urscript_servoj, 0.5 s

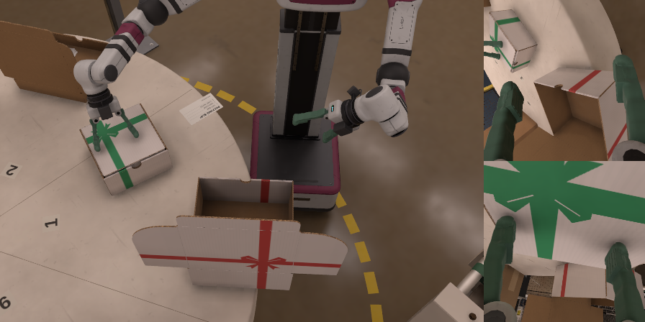R joints 8 62 64 85 -66 -54, 412 -569 119, 44 23 -87, -46 89 0, 100. L joints 39 2 81 -128 110 -150, 435 -18 244, -15 -66 -74, -2 74 -67, 100. Torso joints 797. Camera 1183 -148 1272, -53 -4 -85, -6 100 -1
servoj([0.1445, 1.0792, 1.1208, 1.4792, -1.1564, -0.9357]) # right
rq_move(1) # right
servoj([0.6745, 0.0376, 1.4169, -2.2293, 1.9255, -2.6228]) # left
rq_move(0) # left
set_torso([0.797])

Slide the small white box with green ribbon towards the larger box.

servoj([-0.0560, 0.9800, 1.6445, 1.1448, -1.0584, -0.3277]) # right
servoj([0.6778, 0.0380, 1.4112, -2.2304, 1.9233, -2.6236]) # left
